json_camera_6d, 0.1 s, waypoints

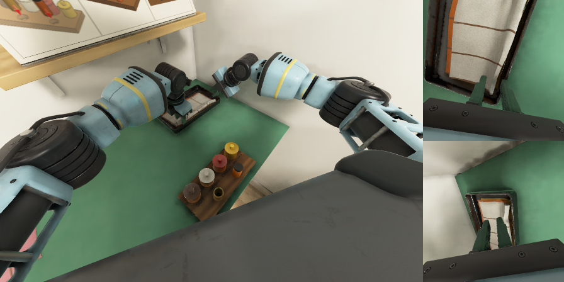R 10 -228 658, -51 11 85, 58 78 25, 14. L -133 -96 608, -6 43 90, 76 60 -24, 29. Base. Head -19 54. Camera 483, 0 -58 -81
{"right": {"position": [0.010, -0.228, 0.658], "rotation": [0.635, -0.622, 0.459, 0.582, 0.775, 0.246], "gripper": 0.014}, "left": {"position": [-0.133, -0.096, 0.608], "rotation": [0.644, -0.672, 0.365, 0.763, 0.599, -0.243], "gripper": 0.029}, "base": [0.000, 0.000, 0.000], "head": [-0.330, 0.948]}

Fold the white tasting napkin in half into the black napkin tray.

{"right": {"position": [0.010, -0.228, 0.659], "rotation": [0.636, -0.620, 0.459, 0.588, 0.775, 0.233], "gripper": 0.014}, "left": {"position": [-0.139, -0.101, 0.612], "rotation": [0.645, -0.672, 0.365, 0.762, 0.602, -0.238], "gripper": 0.029}, "base": [0.000, 0.000, 0.000], "head": [-0.330, 0.945]}
